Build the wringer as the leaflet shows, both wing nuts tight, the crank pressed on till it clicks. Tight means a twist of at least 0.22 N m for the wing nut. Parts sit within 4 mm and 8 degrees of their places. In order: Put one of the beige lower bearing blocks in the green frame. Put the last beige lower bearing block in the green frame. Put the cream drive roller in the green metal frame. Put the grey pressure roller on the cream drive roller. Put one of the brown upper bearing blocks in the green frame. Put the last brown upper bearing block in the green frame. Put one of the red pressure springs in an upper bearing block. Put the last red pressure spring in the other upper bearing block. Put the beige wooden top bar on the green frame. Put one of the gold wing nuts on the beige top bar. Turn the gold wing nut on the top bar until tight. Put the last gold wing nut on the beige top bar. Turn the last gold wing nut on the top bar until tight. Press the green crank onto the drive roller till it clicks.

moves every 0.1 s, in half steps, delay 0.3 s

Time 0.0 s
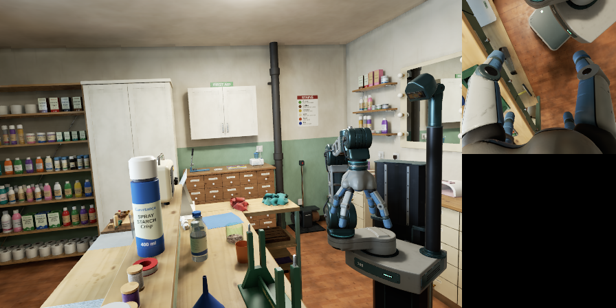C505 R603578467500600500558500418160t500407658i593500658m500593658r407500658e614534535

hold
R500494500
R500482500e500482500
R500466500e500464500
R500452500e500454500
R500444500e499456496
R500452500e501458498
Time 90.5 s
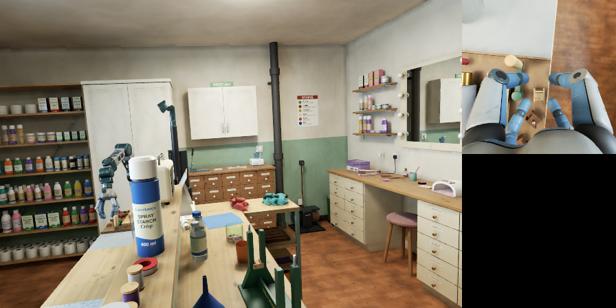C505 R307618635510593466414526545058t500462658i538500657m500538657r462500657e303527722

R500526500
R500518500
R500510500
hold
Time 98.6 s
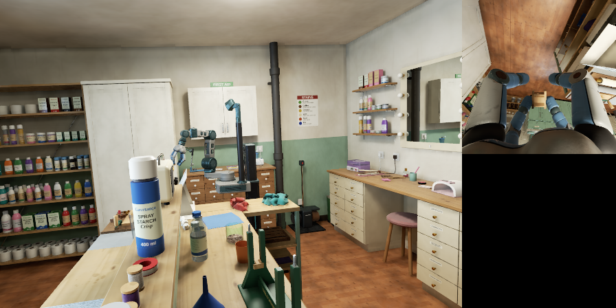C505 R378566817466593486469474409050t500462658i538500657m500531658r469500659e451513875

B444502470
B448502472
B451502475
B455502477
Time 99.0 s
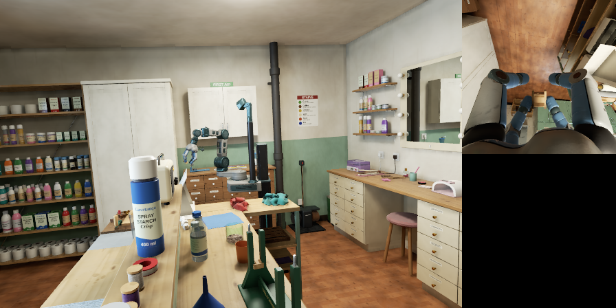C505 R402566830465593489459474412050t500462658i538500657m500531658r469500659e480513881

B459501480
B464501482
R499500497 B468501484
B473501486
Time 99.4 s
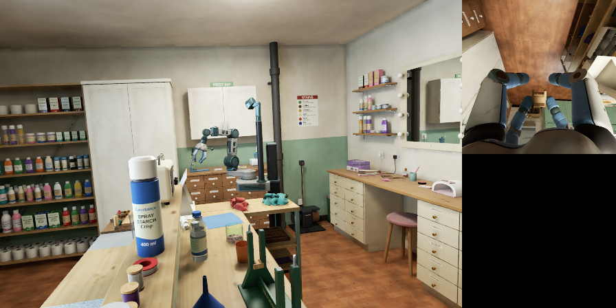C505 R421566839464593492452474416050t500462658i538500657m500531658r469500659e503513883

B477501490
B482501493
B487501495
B493500497
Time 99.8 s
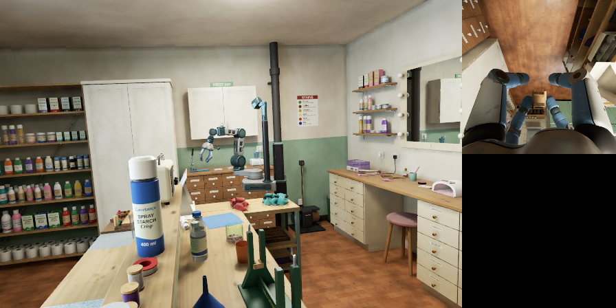C505 R434566843464593494448474419050t500462658i538500657m500531658r469500659e518513883

hold
B498500496
B494501492
B490501489
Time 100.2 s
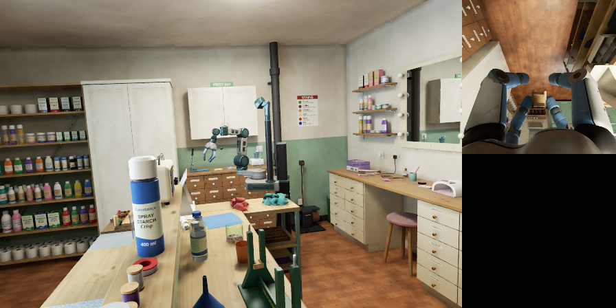C505 R440566844463593495446474420050t500462658i538500657m500531658r469500659e524513882

B486501488
B482501486
R502500501 B478501483
B475501481
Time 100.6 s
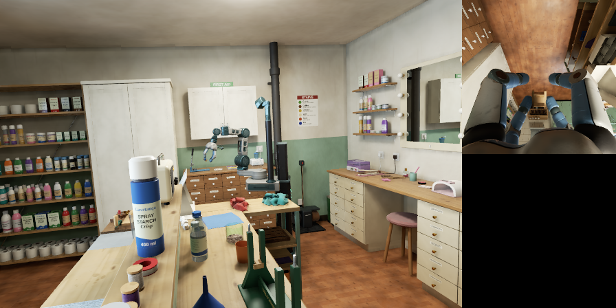C505 R442566847464593496445474421050t500462658i538500657m500531658r469500659e527513883

B471501478
B467501475
B463501472
B460501469
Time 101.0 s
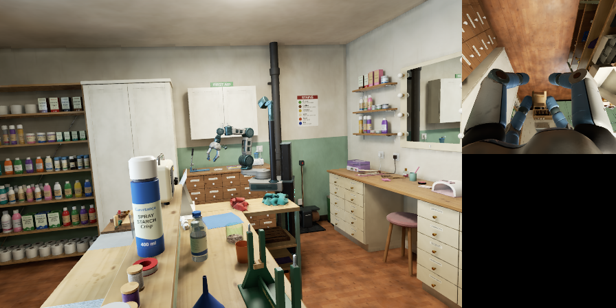C505 R450566853463593498440474424050t500462658i538500657m500531658r469500659e538513883

B457501465
B454501462
R502500501 B450502458
B447502455
